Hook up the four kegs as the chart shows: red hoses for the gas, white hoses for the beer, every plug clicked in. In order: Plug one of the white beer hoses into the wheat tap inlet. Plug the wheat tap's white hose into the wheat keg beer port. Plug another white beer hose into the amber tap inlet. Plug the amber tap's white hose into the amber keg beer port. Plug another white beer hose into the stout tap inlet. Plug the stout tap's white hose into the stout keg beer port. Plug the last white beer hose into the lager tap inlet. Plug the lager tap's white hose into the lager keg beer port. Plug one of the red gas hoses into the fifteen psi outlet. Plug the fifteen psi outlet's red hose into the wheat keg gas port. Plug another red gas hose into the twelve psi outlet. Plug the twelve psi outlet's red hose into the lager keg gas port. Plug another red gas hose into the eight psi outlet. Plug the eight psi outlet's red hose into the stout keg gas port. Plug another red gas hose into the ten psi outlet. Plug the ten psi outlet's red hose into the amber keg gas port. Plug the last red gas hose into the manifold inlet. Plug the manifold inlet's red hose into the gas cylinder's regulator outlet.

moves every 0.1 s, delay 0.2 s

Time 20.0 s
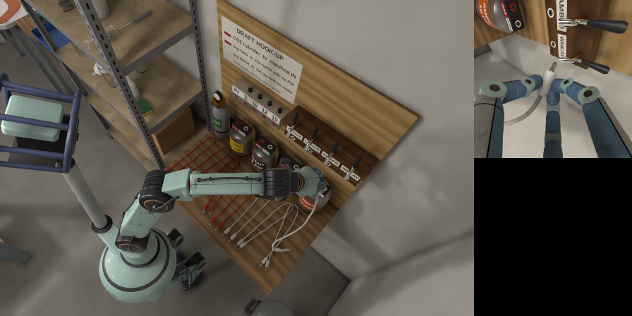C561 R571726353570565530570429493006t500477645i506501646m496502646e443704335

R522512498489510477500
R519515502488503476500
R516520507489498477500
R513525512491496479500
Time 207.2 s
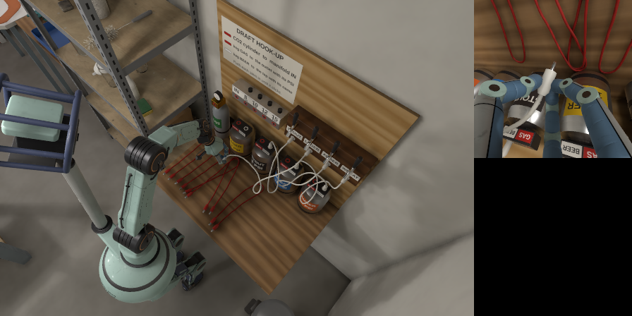C561 R485814429542590497488509599007t500476645i505501647m495501647e427707367

R510465543509492481500
R513466542508492481500
R518468540507493483500
R530478532505495489500
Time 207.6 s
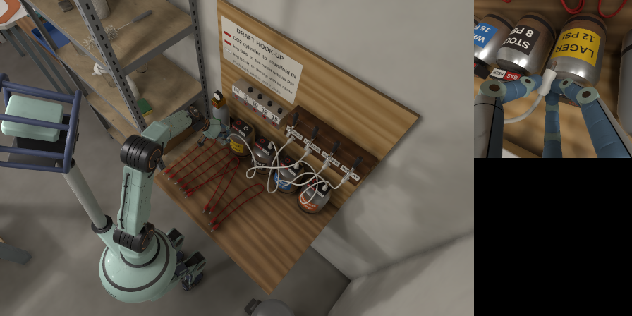C561 R489798449565575515478500597007t500476645i505501647m495501647e424707369

R540490521502498494500
R539497513
R530499508
R517499503
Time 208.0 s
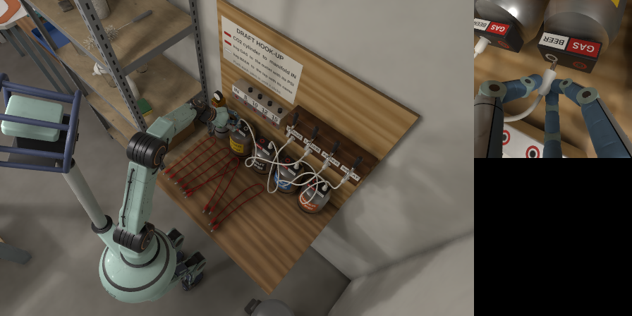C561 R503790462574564522472498596007t500476645i505501647m495501647e426711374

hold
R501500499
hold
hold
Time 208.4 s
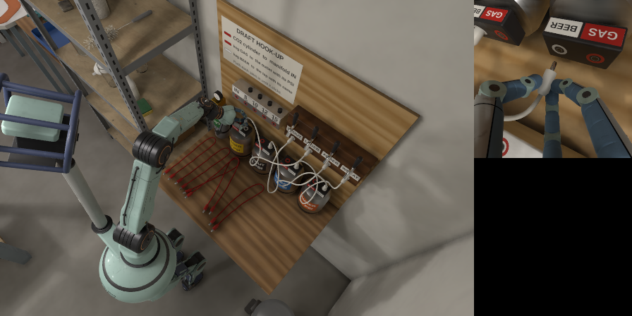C561 R509790463574564522472498596007t500476645i505501647m495501647e430714377

hold
hold
hold
hold
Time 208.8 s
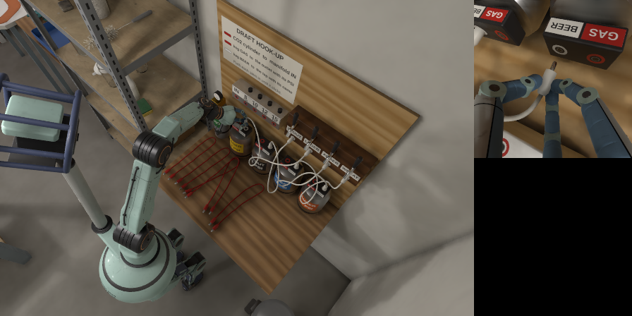C561 R509790463574564522472499596007t500476645i505501647m495501647e430714377

hold
hold
hold
hold
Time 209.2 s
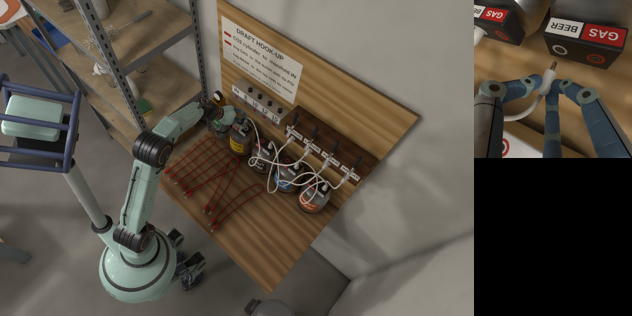C561 R509790463574564522472499596007t500476645i505501647m495501647e430714377

hold
hold
hold
hold
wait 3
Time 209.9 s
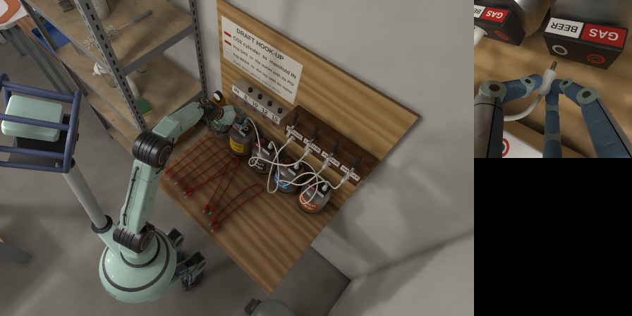C561 R509790463574564522472499596007t500476645i505501647m495501647e430714377

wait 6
R501504501500499500500
R502508501
R502509501499499500500
R502509500
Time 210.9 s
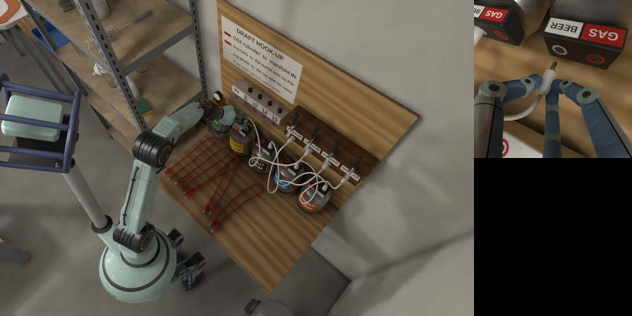C561 R509790463574564523472498596007t500476645i505501647m495501647e430714377

R501508500
R500506500
R500504500
R500504500
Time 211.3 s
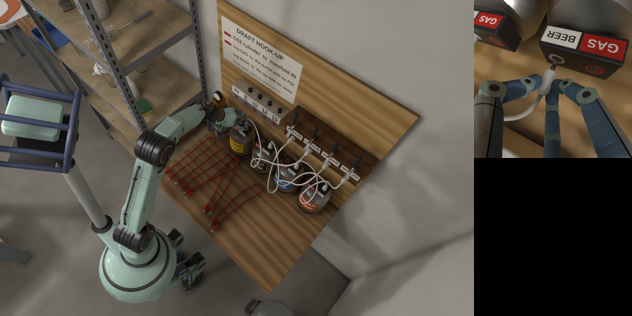C561 R510794464573564523471499596007t500476645i505501647m495501647e431715378

hold
hold
hold
hold
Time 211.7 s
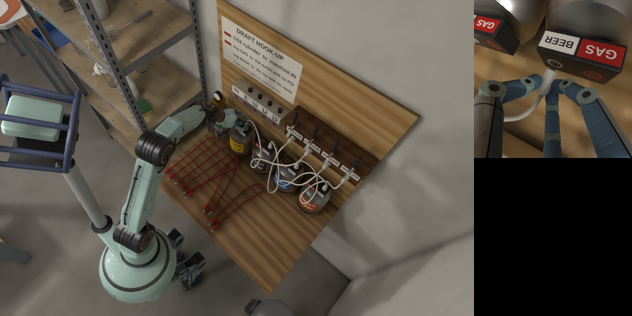C561 R510796464573564523471499596006t500476645i505501647m495501647e431716379

hold
R500503501
R500506501
R500509500
R501511500
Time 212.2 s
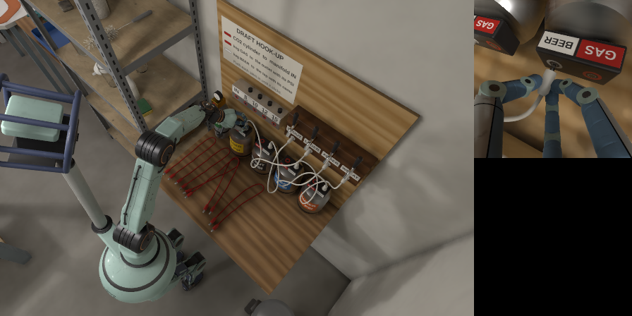C561 R510796464573564523471499596006t500476645i504501647m495501647e431716379

R501510500m538480461
R501510500
R501511500
R501512500
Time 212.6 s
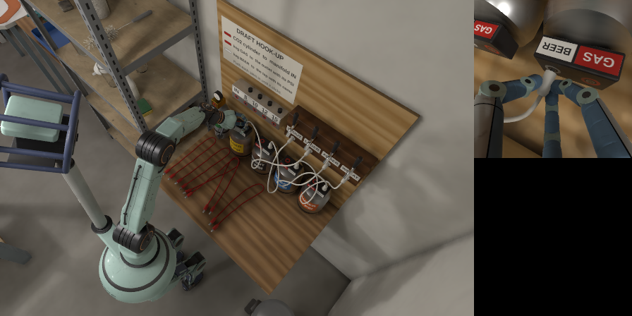C561 R509798463574563523471499596006t500476645i504501646m494501647e431716380

R501511501i464480462
hold
hold
R502508501
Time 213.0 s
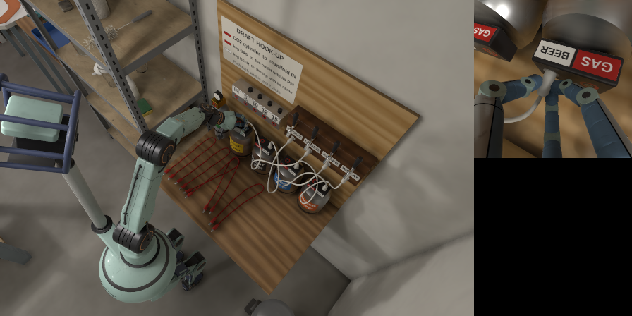C561 R509799463574563523471499596006t500477645i504501646m494501647e432717380

hold
R502507501
R502505501
R502504501
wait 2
Rt500493500i494497495m508497494
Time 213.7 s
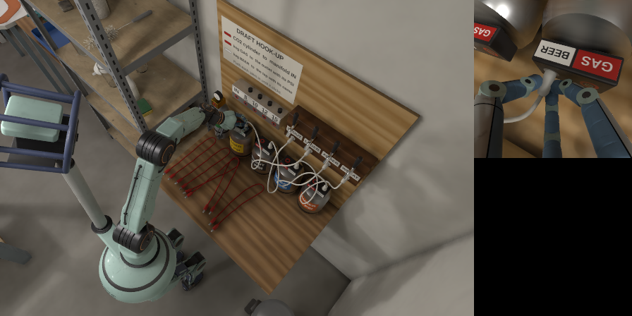C561 R509799463574564523471500596006t500477645i504501646m494501647e432717380

Rt500482499i505504500m497504499
Rt500483499m497504500
Rt500488500
Rt500502501i504503501
Rt500508502i506503503
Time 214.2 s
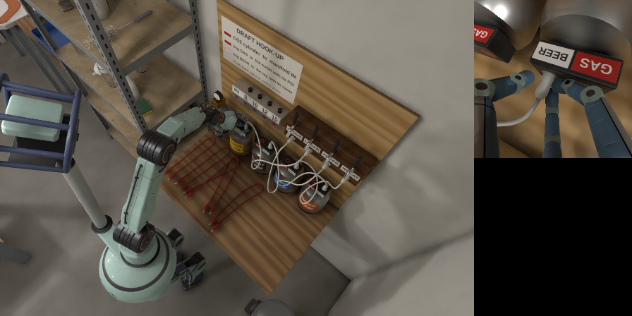C561 R510800464573564523471499596020t500462644i506503646m492504646e432717380

Rt500508501i507503504
Rt500505500i509503504
Ri509502504
Ri509501503
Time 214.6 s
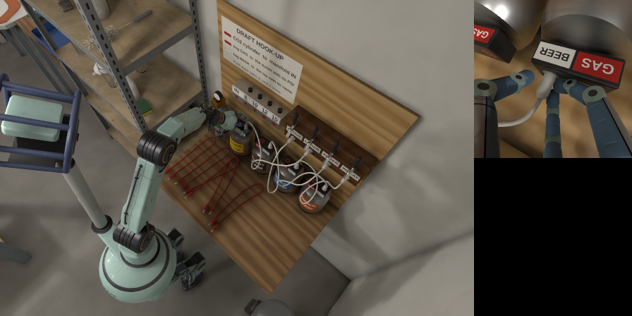C561 R510800463573564523471499596020t500466646i508505647m491505647e432717380

Ri509501502
R499502500i508500501
R497500500i508500500
R489493497i508500500
R478484494i506500501
R467475490i500500501
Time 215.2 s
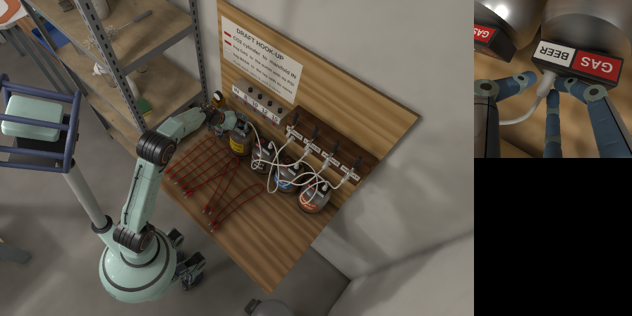C561 R509799463573564523471499596020t500468646i511505646m491505647e432717380

R458470487t500499501i495500500
R454469484i494500499
R451469481t500499501
R453476472t500499500
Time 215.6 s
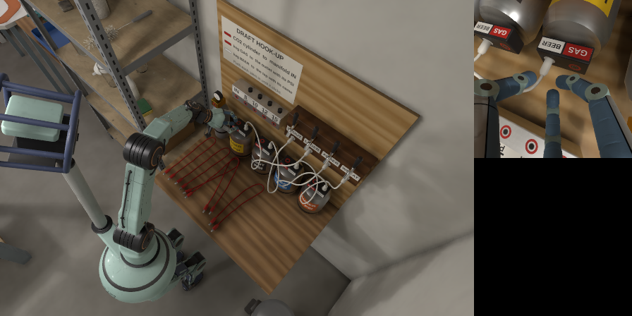C561 R494788459574564523470499596022t500467646i512505647m491505647e424709372

R456484462499500501500
R464496456496500504500i499500500
R473507453492500507500
R487521454487498511500
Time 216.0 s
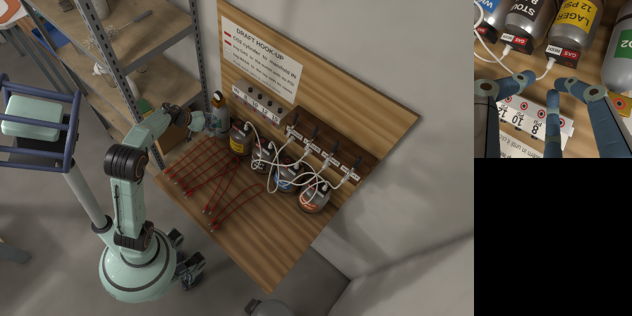C561 R474779445573564523470499595021t500466646i509505647m491505647e416700356

R499532455483497515500
R505537457482496518500
R505537459484496518500
R504536458485496518500
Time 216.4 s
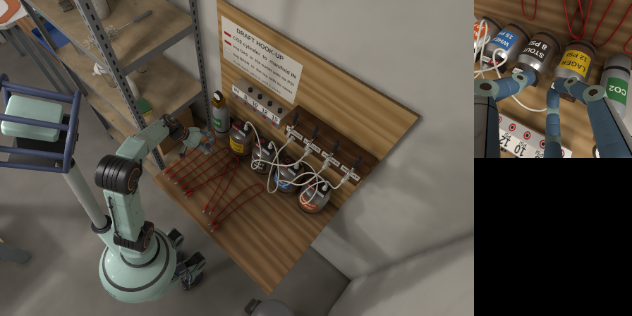C561 R469790425560579511465513593020t500466646i509505647m491505647e414696345

R504536457485495519500
R504534458486495519500
R503534457487495519500
R503534457488494520500
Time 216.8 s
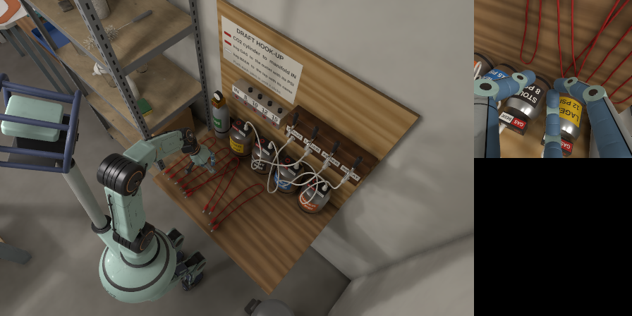C561 R471806406536593496454521586020t500466646i509505647m491505647e415696345

R503533457489493521500
R503533458490492521500
R502532458492492521500
R502531457493492523500
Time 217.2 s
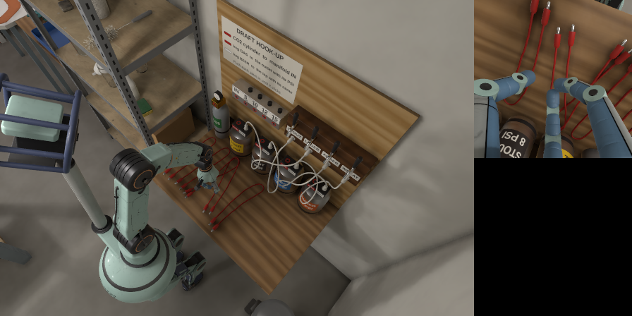C561 R471820387507598482440519578020t500466646i509505647m491505647e422699350

R502530458494492523500
R502532463496492521500
R501534469498493518500
R501532481499496510500
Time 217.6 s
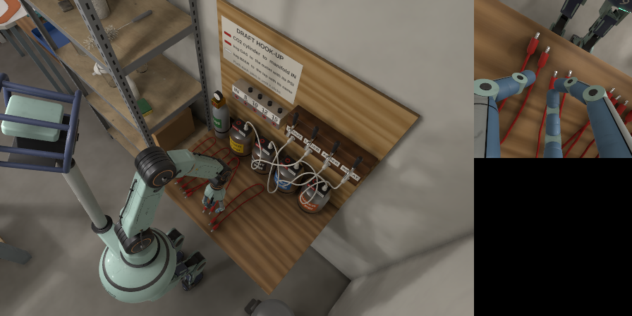C561 R471834368477593472428503569020t500466646i509505647m491505647e437706356

R500528492499498504500
R500516499
R500505500
hold
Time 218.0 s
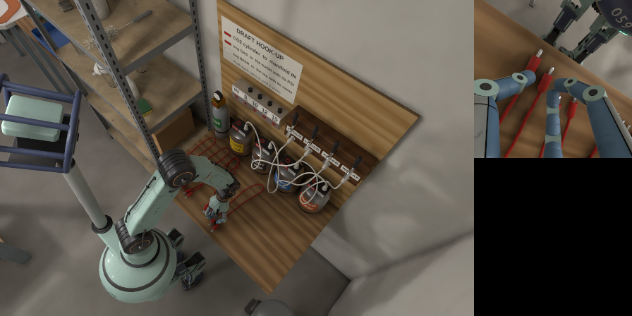C561 R470846361465589469425493565020t500466646i509505647m491505647e451716360

hold
R496508506500501500500
R493516510
R495518508
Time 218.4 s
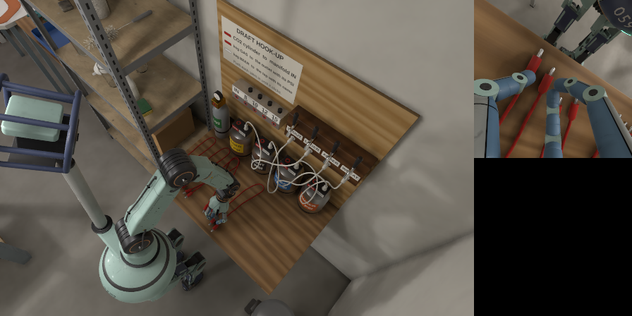C561 R470847362466589469425494565020t500466646i509505647m491505647e452716361

R498515502
R499513500
R500510500
R500506500
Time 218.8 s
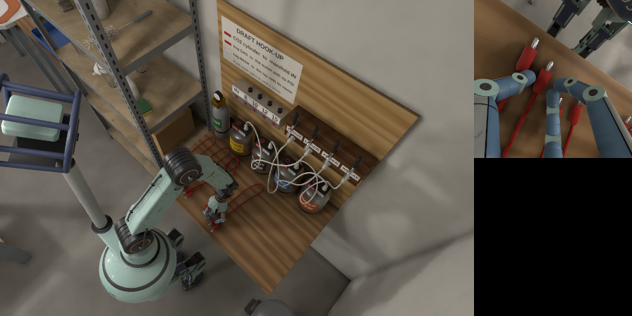C561 R468854364466589469425494566020t500466646i509505647m491505647e455721364

R500502500
Rt500500501
Rm497500501
R500502500t500501501m496500501
R500503500m495500501
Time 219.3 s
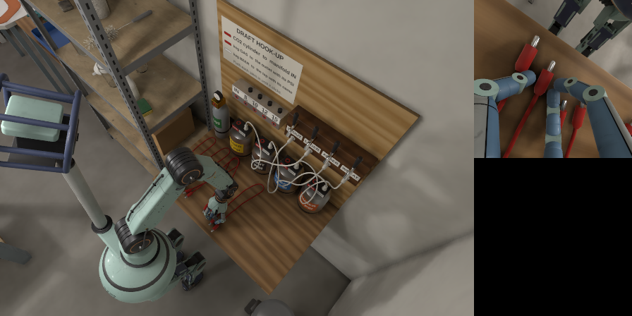C561 R468856364466589469425494566019t500466646i509505647m493505646e456722365

R500504500
R500505500m495500502
hold
hold
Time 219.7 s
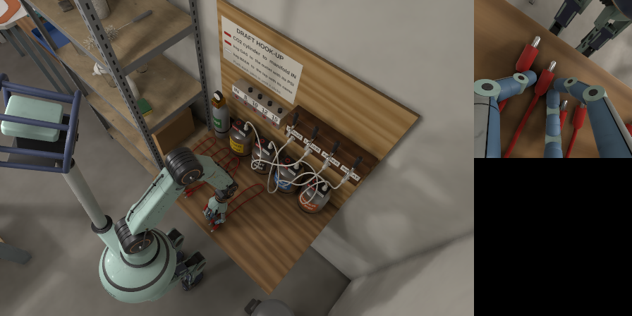C561 R469856364466589469425495566019t500467647i509505647m492505646e456722365

R499503500t500505500i496497500m503498501
R499502500
R499502500t500506500i495497500m504498501
Rt500506500m503498500
Rt500506500i496499499
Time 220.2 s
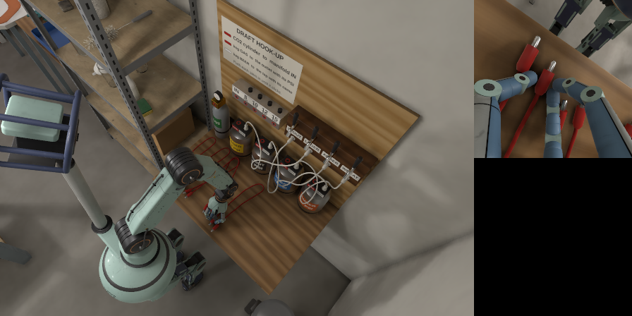C561 R469856364466589469425495566015t500470647i507503647m494504647e456722365

Rt500503499
R499502500t500509496i485493491m512493492
Rt500517492i475487481m522487483
Rt500523489i468483473m529484475
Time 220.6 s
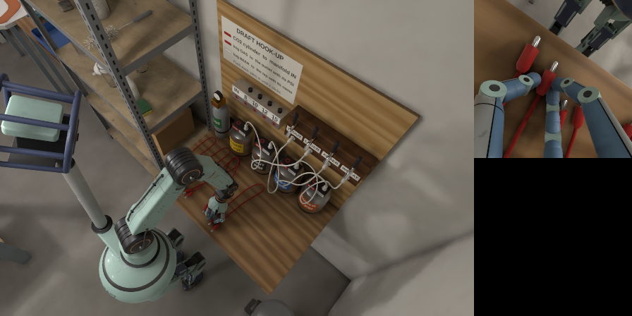C561 R469856364466589469425494566011t500474647i507503648m495503647e456722365

hold
hold
R503488503t500528485i464481464m534481466
R506473506t500529483i462481461m536480463
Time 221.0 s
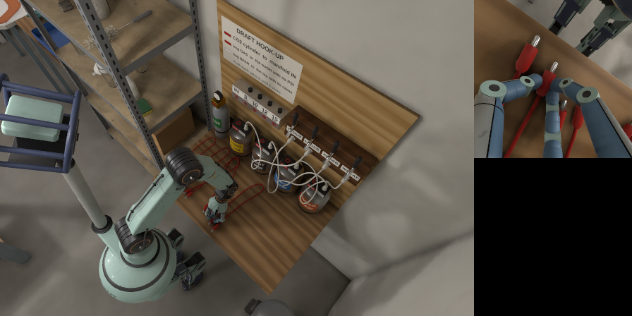C561 R469856364466589469425494566007t500476646i506501647m496502646e456722365

R508458509501500500500t500524488i467483470m531483471
R509449510t500522489i469484472m529484474
R510444510502500500500t500525487i466482468m532482469
R510441510503500501500t500528485i463481463m535481465
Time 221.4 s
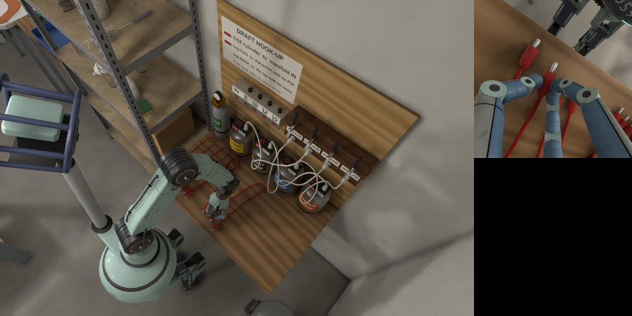C561 R471846367466589470425494566006t500477645i506501647m496502646e451717362

R509439510503500501500t500529483i462480460m536480462
R509440510503499501500
R509440510504499501500t500529484
R509440510504499501500
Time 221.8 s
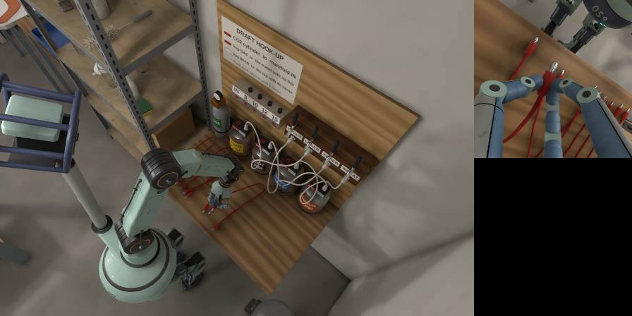C561 R475821371466590473425491565006t500477645i505501647m496502646e440707355

R509440511505499502500
R509440512505499502500
R510442512505499502500
R512442513505501501500
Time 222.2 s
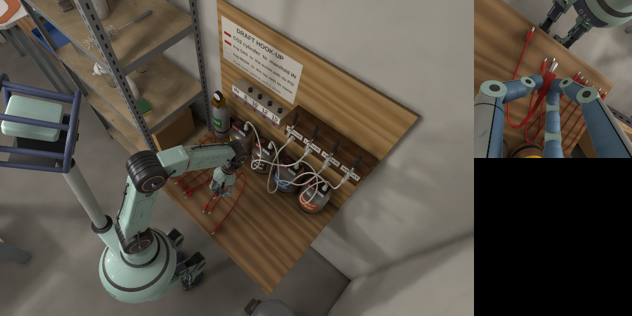C561 R479795376466592479424486564006t500477645i505501647m496502646e432702350

R515442513506506501500
R517444514506512500500
R518450514505520500500
R518456515505528500500
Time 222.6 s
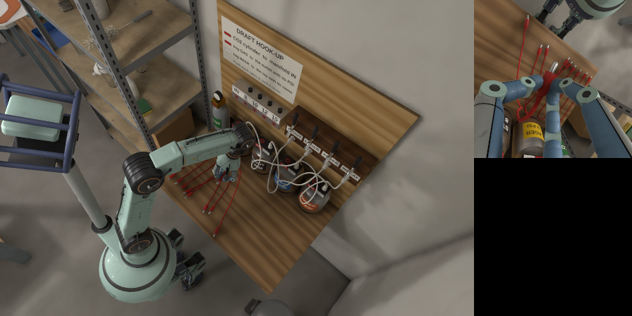C561 R484770382465593487426480564006t500477645i505501647m496502646e431701348

R516463514505533501500
R513469512504534501500
R512470511503534502500
R511471511503534503500
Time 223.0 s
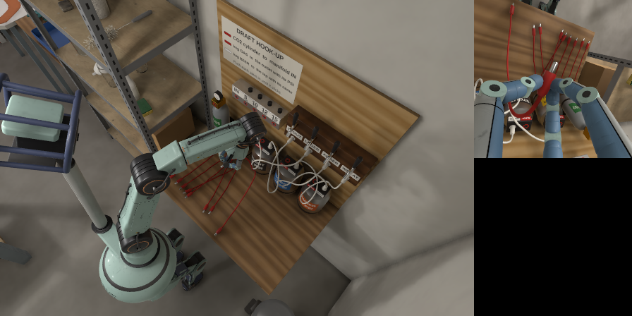C561 R491750389464593507454476586006t500477645i505501647m496502646e435703348

R511472511504534505500
R512473511504533506500
R513475512503533507500
R514479514503533508500
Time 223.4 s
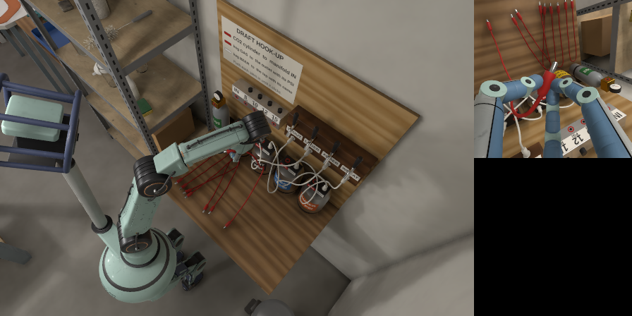C561 R496738394470591528503471596006t500477645i505501647m496502646e437703346

R516485517503532508500
R518489519503532509500
R520495521503532509500
R522500523503532509500
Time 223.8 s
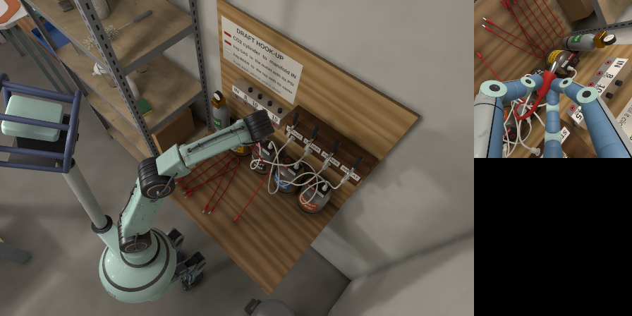C561 R503728401478587544551471581006t500477645i505501647m496502646e440704346

R522503524503532510500
R523505524504532510500
R522508523504532511500
R522511522503532512500
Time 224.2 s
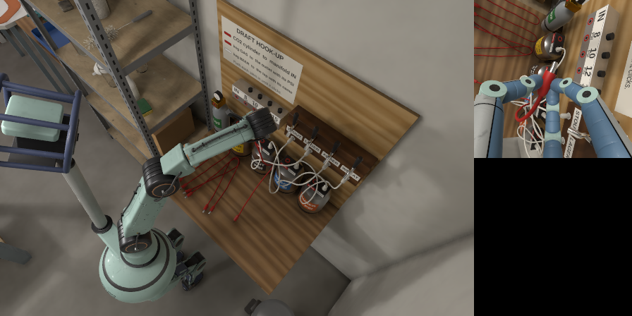C561 R512727411490583555586480547006t500477645i505501647m496502646e443706347

R519516519502531513500
R517521516501531514500
R514525511499531514500
R512529508498530515500
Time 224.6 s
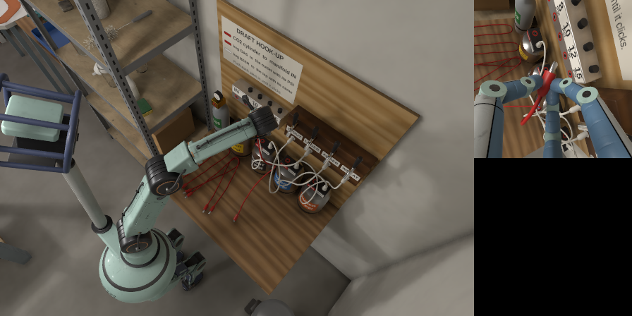C561 R522732421502580560600496501006t500477645i505501647m496502646e444707350

R511532506498530515500
R510535505497529514500
R509539505497525512500
R508541506498518508500
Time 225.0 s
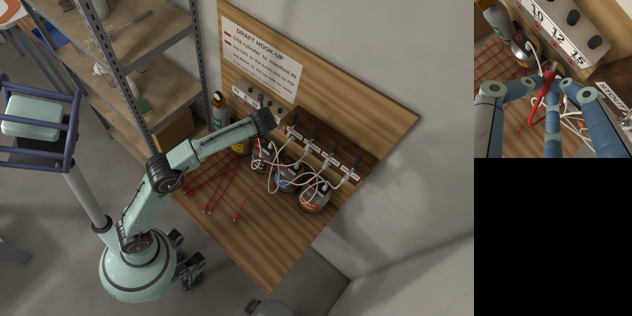C561 R528744425510583555589517458006t500477645i506501647m496502646e444708352

R507538505499510504500
R504530504
R502516502
R500505500t500524488i466483469m531482471
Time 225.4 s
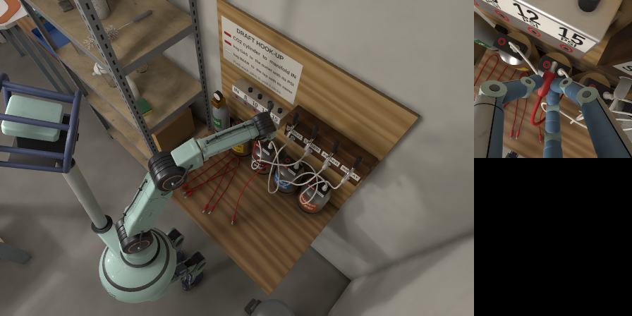C561 R531761427514586549571526434006t500477645i506501647m496502646e446710355

Rt500520491i470485475m527484476
hold
hold
hold
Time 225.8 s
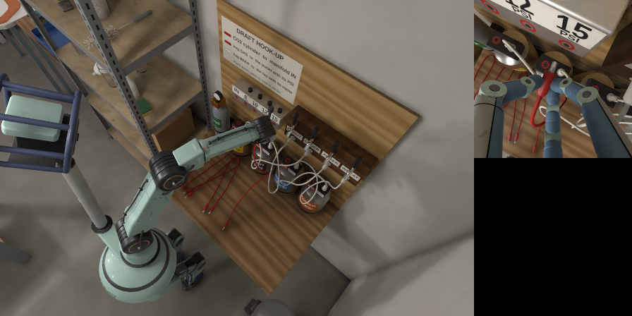C561 R532766427514586549571526434007t500477645i506501647m496502646e446710355

Rt500521490
hold
hold
hold
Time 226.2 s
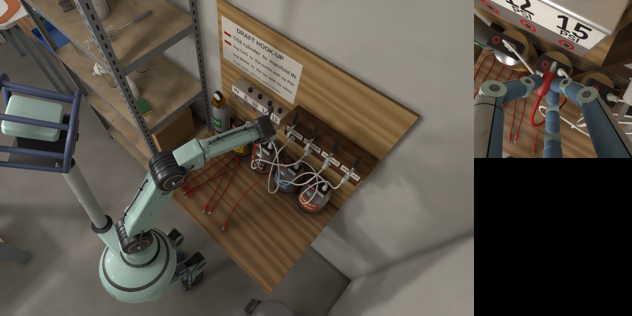C561 R532766427514586549571526434007t500476645i506501647m496502646e446710355

hold
hold
hold
hold
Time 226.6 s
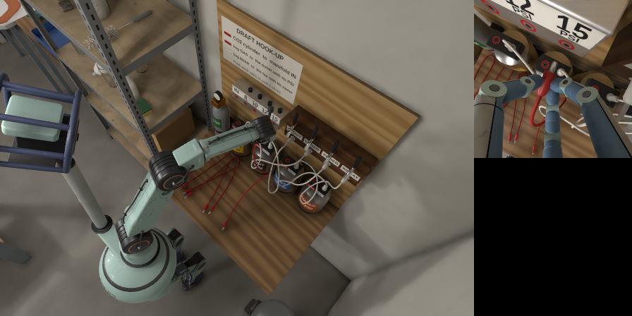C561 R532766427514586549571526434007t500476645i506501647m496502646e446710355

hold
hold
hold
R503500503500501501500
R506500505499501502500
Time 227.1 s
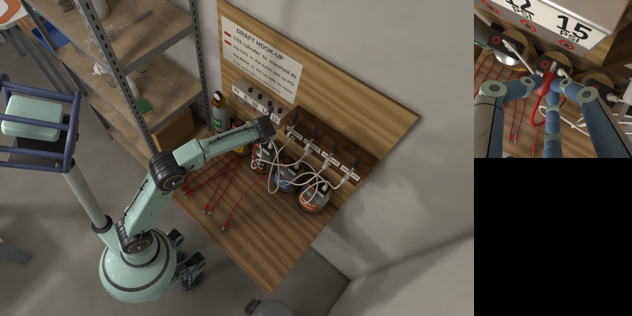C561 R532766427514586549571526434007t500476645i506501647m496502646e446710355

R507501506499501502500
R507501506
R506500505500501501500
R506499505500501502500
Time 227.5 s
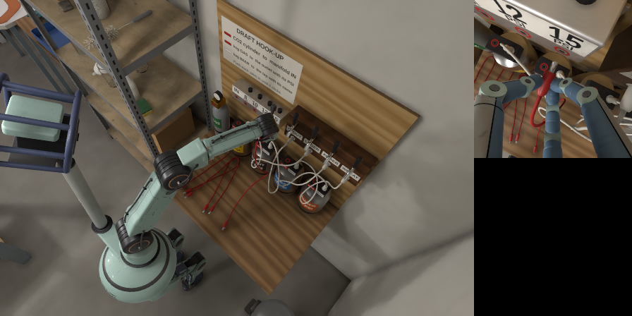C561 R534766429513587548569527433007t500476645i506501647m496502646e449713357

R505500505
R504501504
R503500503
R503499503
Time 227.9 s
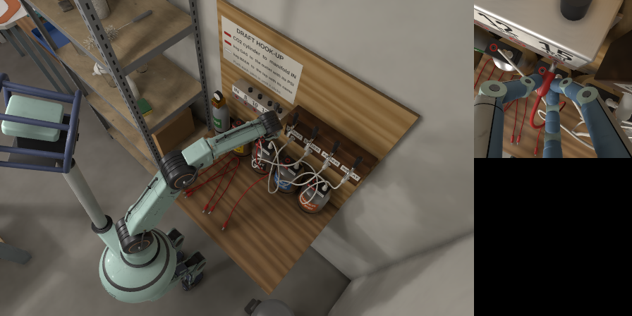C561 R537766431511587548568528432007t500476645i506501647m496502646e453716359

hold
R501500501
Rt500524488i467484470m531483471
Rt500527486i464482466m534481467
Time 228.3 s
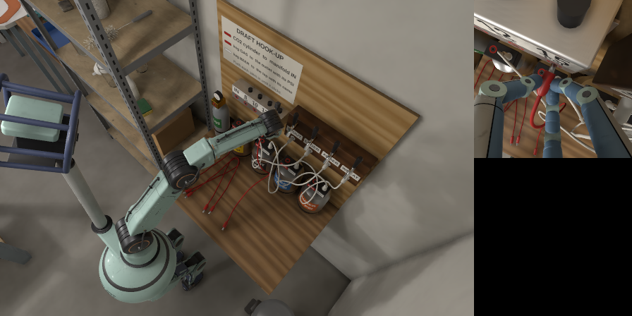C561 R537765432511587548568528433007t500476645i506501647m496502646e454718360

Rt500529483i462481460m536480462
hold
Ri462481461
Rt500523488i467483470m531483471
